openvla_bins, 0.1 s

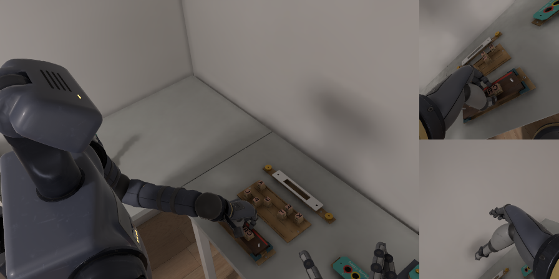R 212 184 618, 8 -70 71, 95 -16 -28, 96, tips 15 -12 123, 21 106 124, 4 106 125, -13 107 122, -28 104 102. L 111 278 1190, 11 73 67, -80 47 -37, 15, tips 15 -26 124, 15 -69 126, 7 -44 71, -10 -41 65, -21 -39 59. Camera 1878, -12 -73 -67

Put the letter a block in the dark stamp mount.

128 128 128 128 128 128 255 128 128 128 128 128 128 128 128 128 128 128 128 128 128 128 128 122 126 128 128 128 41 128 128 128 128 128 128 128 128 129 128 128 128 128 128 128
